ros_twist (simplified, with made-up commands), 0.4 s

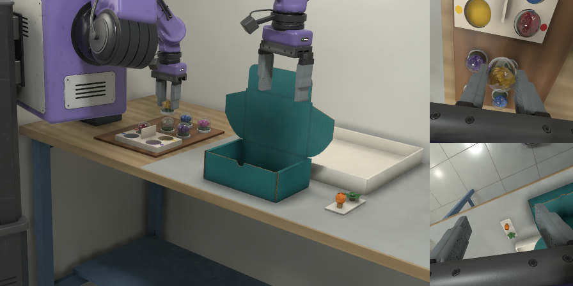R 379 -342 304, 0 0 -100, 0 100 0, 94. L 547 294 104, 1 0 -100, -26 97 0, 40. Base. Camera -554 -1283 614, 60 74 -31, 78 -62 5

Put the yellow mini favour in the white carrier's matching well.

right_twist: {linear: {x: 0.000, y: 0.000, z: 0.000}, angular: {x: 0.00, y: 0.00, z: 0.00}}
right_gripper: {position: 0.094}
left_twist: {linear: {x: -0.089, y: -0.119, z: -0.022}, angular: {x: 0.00, y: 0.00, z: 0.00}}
left_gripper: {position: 0.035}
cmd_vel: {linear: {x: 0.000, y: 0.000}, angular: {z: 0.000}}
